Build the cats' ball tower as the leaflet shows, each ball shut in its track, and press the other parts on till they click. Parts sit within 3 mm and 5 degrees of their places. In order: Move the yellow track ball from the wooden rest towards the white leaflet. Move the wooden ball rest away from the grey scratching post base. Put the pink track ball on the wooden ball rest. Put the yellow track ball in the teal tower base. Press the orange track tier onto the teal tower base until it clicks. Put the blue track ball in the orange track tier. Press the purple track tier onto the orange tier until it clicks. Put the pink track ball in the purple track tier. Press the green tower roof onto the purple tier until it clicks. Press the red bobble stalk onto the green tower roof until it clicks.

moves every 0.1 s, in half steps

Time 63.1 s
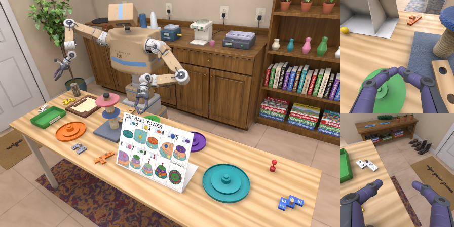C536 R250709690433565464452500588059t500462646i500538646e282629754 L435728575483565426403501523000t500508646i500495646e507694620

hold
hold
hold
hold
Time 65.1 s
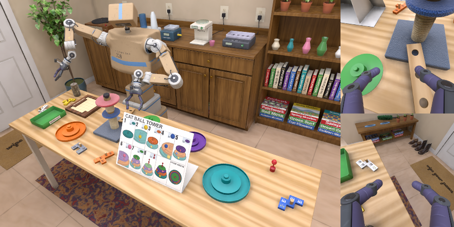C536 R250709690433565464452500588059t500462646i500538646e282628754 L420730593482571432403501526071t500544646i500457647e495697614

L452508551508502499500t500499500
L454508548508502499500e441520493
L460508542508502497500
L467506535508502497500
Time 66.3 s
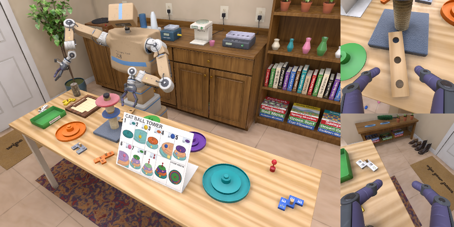C536 R250709690433565464452500588059t500462646i500538646e282628754 L410732605482576437404500528070t500543646i500457647e479704614

L499516488t500497500i500504500
L496532480500498500500t500492500i500511499
L493544472t500496500i500505500
L489550469500498500500t500501500i500499500
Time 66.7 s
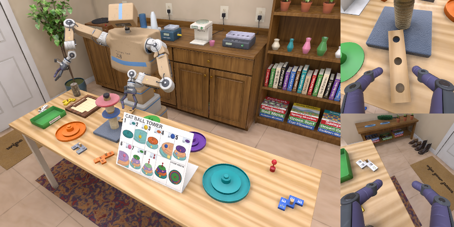C536 R250709690433565464452500588059t500462646i500538646e282628754 L409737602483576437404500527057t500538646i500464646e480704615

L491546471t500504500
L492538477500500502500t500495500i500505500
L494530480t500495500i500505500
L497524484t500495500i500505500
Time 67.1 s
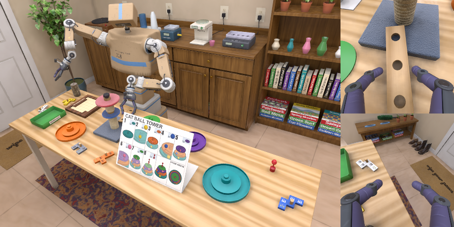C536 R250709690433565464452500588059t500462646i500538646e282629754 L407745597483575437403500526055t500536646i500464647e481705616

L497514490t500495500i500505500
L499508494t500495500i500505500
Lt500495500i500505500
Lt500495500i500505500
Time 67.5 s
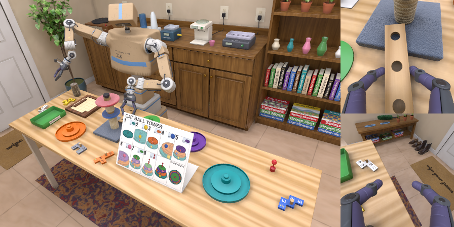C536 R250709690433565464452500588059t500462646i500538646e282629754 L407746597483575437403500526046t500532646i500469647e482706617

L498498496t500495499i500508498
L496482500t500484495i500525492
L493466507502502500500t500473490i500539483
L471464517504508498500t500470488i500543480
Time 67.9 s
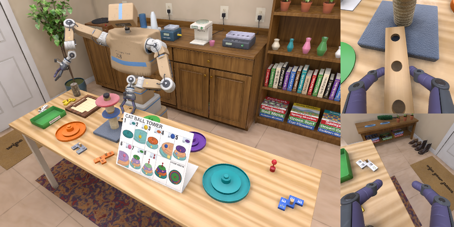C536 R250709690433565464452500588059t500462646i500538646e282628754 L407742598482576437404499526042t500529646i500471646e481706617

L448470529508516495500t500470488i500544479
L429482537510522495500t500481493i500525488
L419494538512524497500t500489497i500512497
L411504532510524497500t500511506i500486509
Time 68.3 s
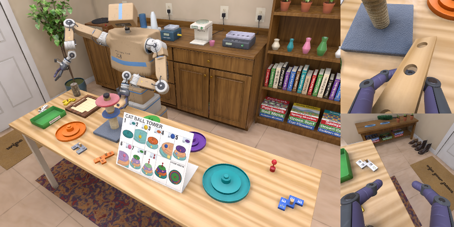C536 R250709690433565464452500588059t500462646i500538646e282628754 L393738605477580445408500540000t500509641i500498638e468712622

L408510527508520497500t500504503i500496505
L410514522506518497500t500496499i500505500
L411520518506516497500t500485494i500519491
L431534510506512499500t500484493i500522488
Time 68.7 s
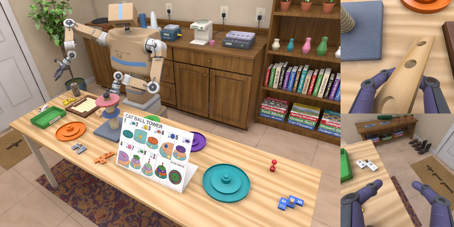C536 R250709690433565464452500588059t500462646i500538646e282628754 L377740611473583452414501550000t500510643i500496643e452716629

L450546507504508500500t500483492i500523486
L476542502t500481490i500526483
L492534499500502502500t500502503i500496504
Lt500502503
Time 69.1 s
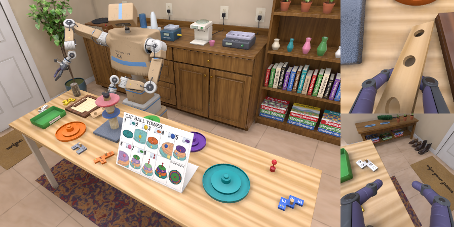C536 R250709690433565464452500588059t500462646i500538646e282628754 L368747613471585455416500554000t500508643i500498642e449717634

L502510496i500498504
Lt500499502i500501502
Lt500498501
L501512494t500508501i500490501
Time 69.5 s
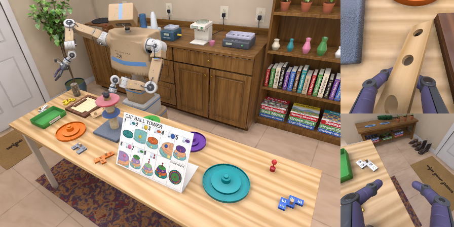C536 R250709690433565464452500588059t500462646i500538646e282628754 L368747613470584455416499555000t500507645i500494646e449717634

L501506494t500519500i500479500
L501500494t500511501i500487501
L499498494t500520501i500477500
Lt500523499i500472498
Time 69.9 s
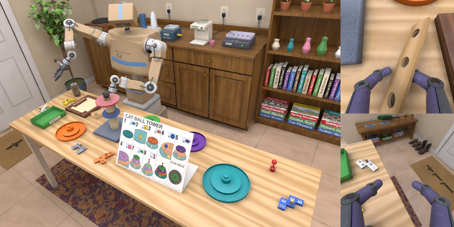C536 R250709690433565464452500588059t500462646i500538646e282629754 L368747612470585456416499555027t500523646i500479647e449717634

Lt500525499i500473499
Lt500515500i500484500
Li500494501
hold
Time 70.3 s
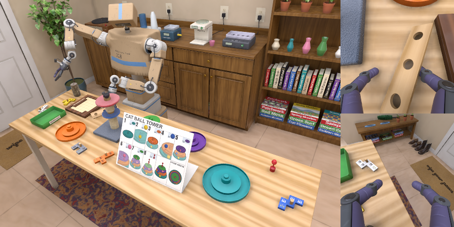C536 R250709690433565464452500588059t500462646i500538646e282628754 L368747612470584455416499554076t500546646i500454646e449717634

hold
Li500501500
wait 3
L496502498500506500500t500501500i500499500
L494502499498510500500
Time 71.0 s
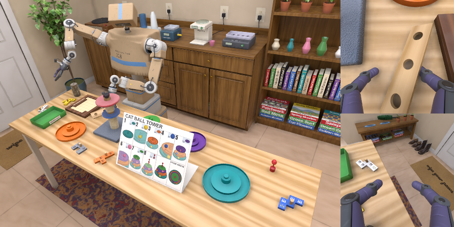C536 R250709690433565464452500588059t500462646i500538646e282628754 L368747612470584456417500556076t500547646i500454646e449717634

L490504499498514502500
L488504499498516502500
L488504501498518502500
L488502499498518502500
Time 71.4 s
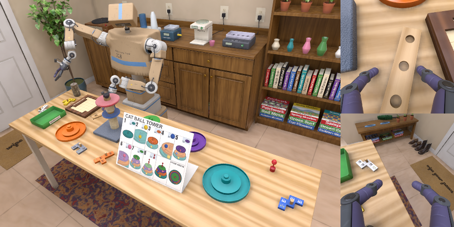C536 R250709690433565464452500588059t500462646i500538646e282628754 L366747613464583458424500564077t500548646i500454646e450719637

L488502501500518502500
L486502499498518502500
L486502499498518502500
L488504499498518502500
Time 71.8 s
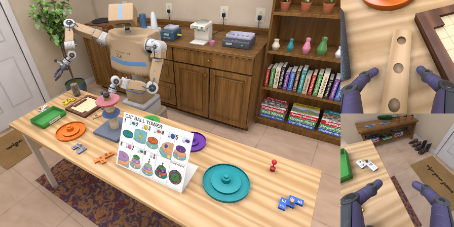C536 R250709690433565464452500588059t500462646i500538646e282628754 L363747614458583463433499574077t500548646i500454646e449722643

L490504499498516500500
L492502499498512500500
L496504496
L498504496500502502500
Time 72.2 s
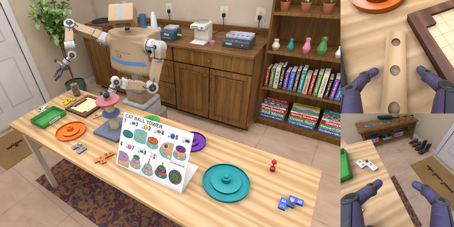C536 R250709690433565464452500588059t500462646i500538646e282628754 L361747614455582465439500579077t500548646i500454646e449723646

hold
hold
L503502494t500494500i500506500
L505502491t500488500i500512500
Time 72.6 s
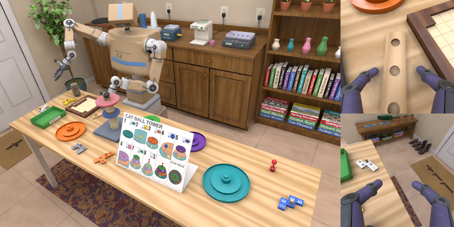C536 R250709690433565464452500588059t500462646i500538646e282628754 L361747614454582466439500580075t500546646i500454646e449723647

Li500512500
Lt500489500i500512500
Lt500496500i500506500
Lt500486497i500520495
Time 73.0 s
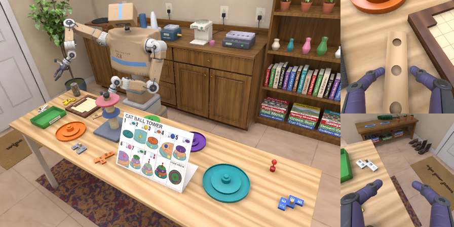C536 R250709690433565464452500588059t500462646i500538646e282628754 L362747614454582466439500580050t500534646i500467646e449723647

Lt500496499i500506499
Lt500488497i500517496
Lt500503502i500494503
Lt500505502i500492503
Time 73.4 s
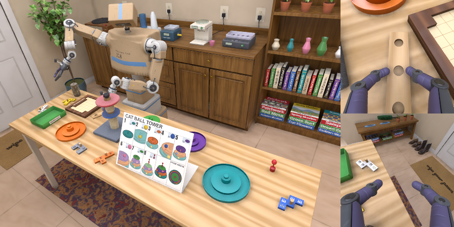C536 R250709690433565464452500588059t500462646i500538646e282628754 L362746614454582465439500580031t500525644i500477645e449723647

L502506496500496500500t500507503i500490503
L504506496500490498500t500507502i500495501
L506506495500484498500i500500499
L508508495500482500500t500505501
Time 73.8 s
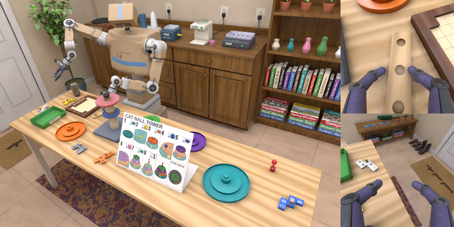C536 R250709690433565464452500588059t500462646i500538646e282628754 L363746614457582463435500576044t500530646i500469647e450722643

L510508495500482500500
L510508495502482498500
L510508495502482498500t500502500
L510508495500480498500
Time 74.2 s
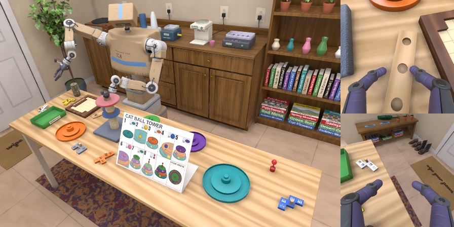C536 R250709690433565464452500588059t500462646i500538646e282628754 L364746614461582458426499567047t500534647i500470646e450719637

L509508493500480498500t500498499
L509508493500482498500
L509508493500482498500t500495499
L509508493500480498500t500495499
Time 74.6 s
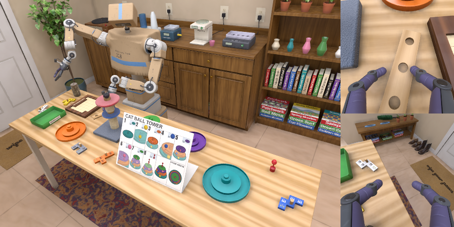C536 R250709690433565464452500588059t500462646i500538646e282628754 L366746613467582453418499557047t500534646i500470646e449716632

L509508493500482498500t500495500
L509506493500486498500t500503500i500492500
L505506493502490498500t500510500i500489500
Lt500511500
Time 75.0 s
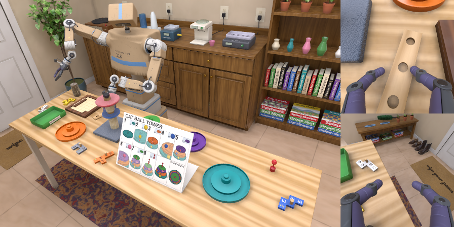C536 R250709690433565464452500588059t500462646i500538646e282628754 L368746613472582450412500548054t500535646i500465647e447714629

Lt500510500
L500506498t500507500
hold
Lt500498500
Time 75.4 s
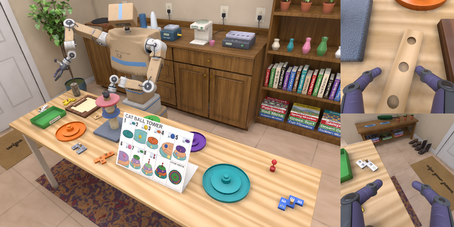C536 R250709690433565464452500588059t500462646i500538646e282628754 L368747613473582450412500547069t500546646i500460646e447714630

Lt500496500
hold
hold
hold
hold
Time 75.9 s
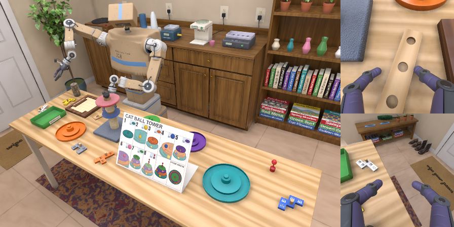C536 R250709690433565464452500588059t500462646i500538646e282628754 L368747613473582450412500547066t500542646i500460646e447714630

L502484502t500502500i500498500
L507462505
L517434506i500498500
L530418503t500495500i500505500
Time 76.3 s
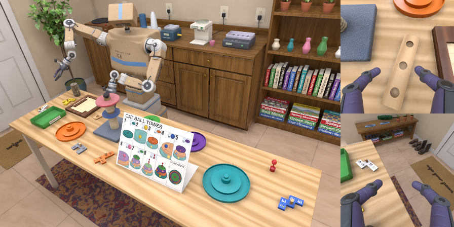C536 R250709690433565464452500588059t500462646i500538646e282629754 L370737614472582450412500548069t500544646i500458646e446712627

L555428485498496500500i500505500
L579446465496490500500t500495500i500505500
L592470449496486500500t500499500i500501500
L595484443496486500500t500493499i500511499
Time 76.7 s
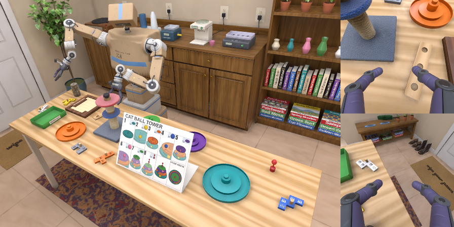C536 R250709690433565464452500588059t500462646i500538646e282629754 L386726608475580446409499542059t500538646i500463646e455708619

L597492441498486498500t500497500i500502500
L597492441498486498500t500492499i500511498
L597492441496486500500t500501501i500497501
L595494441496488500500
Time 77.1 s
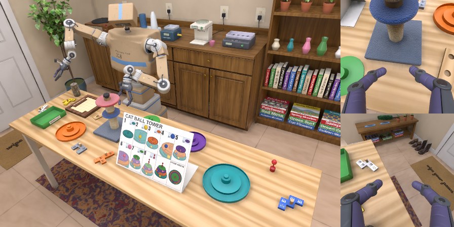C536 R250709690433565464452500588059t500462646i500538646e282629754 L407724596479579442406500534048t500533646i500469646e474707616

L595492441496488500500i500495501
L593492441496488500500
L595492441494486499500
L597492441494486499500e587464512
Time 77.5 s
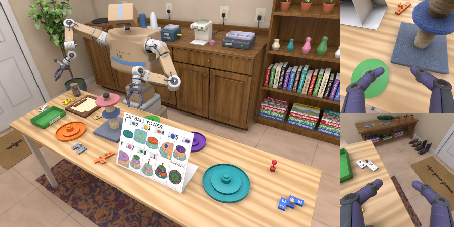C536 R250709690433565464452500588059t500462646i500538646e282629754 L426721584484577439403500525053t500535646i500465647e492703618

L597492443496486500500e582464515
L599492445496486500500
L600494453494486499500
L605494458494486499500e567474534
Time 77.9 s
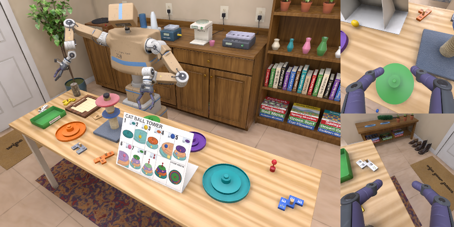C536 R250709690433565464452500588059t500462646i500538646e282629754 L447719575488575435401499517053t500535646i500465647e505698622

L606496468496484498500e561488547
L608500476498480498500e553498557
L611502486498476498500e550504566
L612504494498474498500e543510572
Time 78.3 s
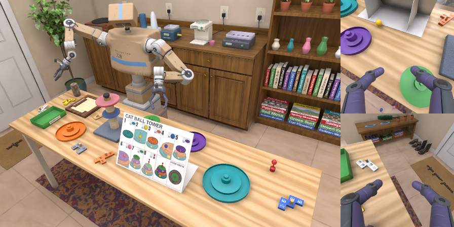C536 R250709690433565464452500588059t500462646i500538646e282628754 L470718571496574433400498504053t500535646i500465647e514700633

L611506504500472498500e533518579
L612506512500472496500e520528587
L610508516500472496500e504536590
L612508522500472496500e486544588
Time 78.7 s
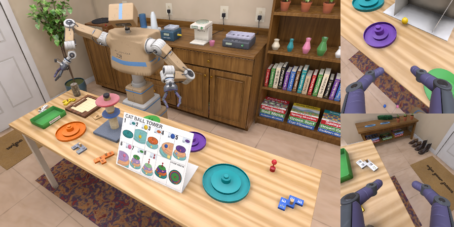C536 R250709690433565464452500588059t500462646i500538646e282629754 L493718574508574433401498486053t500535646i500465647e516707648

L611510524502472496500e469548575
L609512524502472498500e467540559
L609512524502474498500e468530543
L603510523502476498500e471524529
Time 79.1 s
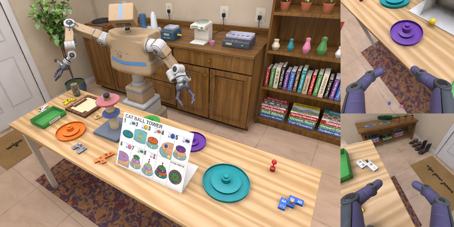C536 R250709690433565464452500588059t500462646i500538646e282628754 L515719580519574436405499470053t500535646i500465647e509715658

L582510519502478498500
L558510515502484498500
L531508507
L510506501500496498500
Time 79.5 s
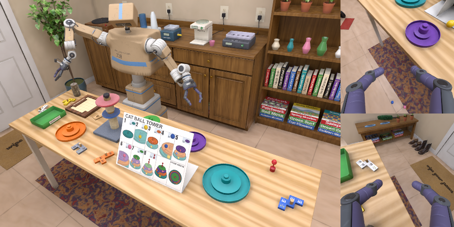C536 R250709690433565464452500588059t500462646i500538646e282628754 L526720582525574438408500462053t500535646i500465647e506717659

hold
hold
hold
hold
hold
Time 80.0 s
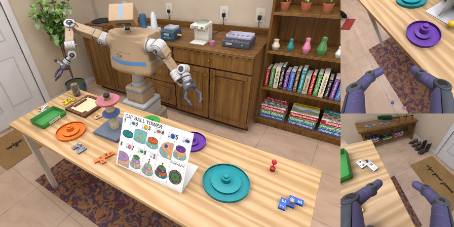C536 R250709690433565464452500588059t500462646i500538646e282628754 L526720582526574438408500461053t500535646i500465647e506717660

L496500498
hold
L498502498
hold
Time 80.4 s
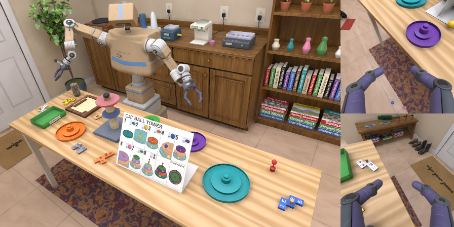C536 R250709690433565464452500588059t500462646i500538646e282628754 L526720582526574438408500461053t500535646i500465647e506717660

hold
L495516509502500502500
L490534523506500503500e473518531
L486556539510500503500e452530545
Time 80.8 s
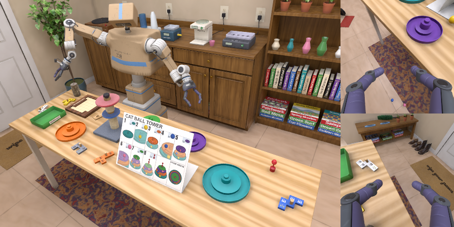C536 R250709690433565464452500588059t500462646i500538646e282628754 L525724586525576440408500461053t500535646i500465647e504719662

L481574552513500505500
L479582558513498505500
L481584560514498505500e424526549
L479588560515500507500e407524539
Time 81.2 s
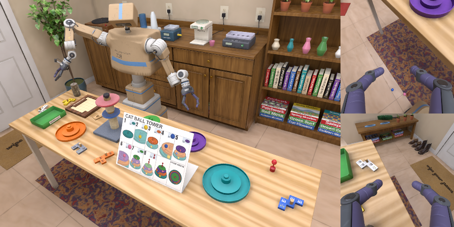C536 R250709690433565464452500588059t500462646i500538646e282628754 L521741599522582448408500461053t500535646i500465647e490725672

L475588559517500506500e394522524
L471586555517498506500e392514510
L469588551514498505500e387506490
L466588545514502505500e380498463
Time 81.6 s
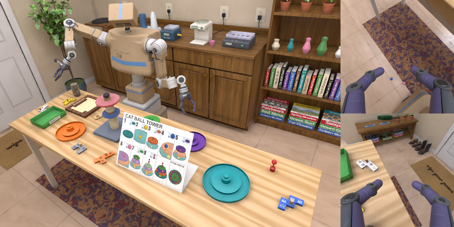C536 R250709690433565464452500588059t500462646i500538646e282628754 L517757609519587455408499461053t500535646i500465647e467728673

L462590542514504503500e387490434
L465576531512506501500e416482415
L472560521510504501500e431468388
L477552516510504501500e436442353
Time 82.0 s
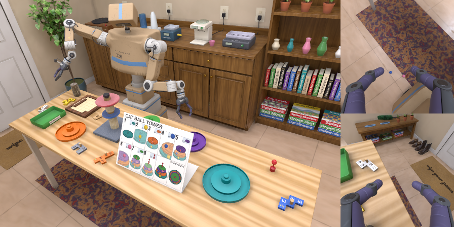C536 R250709690433565464452500588059t500462646i500538646e282629754 L509772617515591461406500465053t500535646i500465647e446724655

L471556517510504501500e444412332
L459566516510506503500e462400347
L451570517512506503500e486416391
L449574517512506501500e502440430
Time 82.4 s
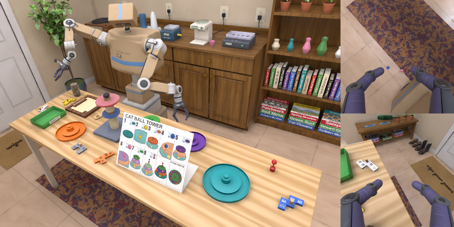C536 R250709690433565464452500588059t500462646i500538646e282628754 L501785622511593466405500470053t500535646i500465647e438705624

L446582519512506501500e496474474
L441586517512508503500e481504516
L440586522512510503500e470524549
L442588521512510501500e471532561
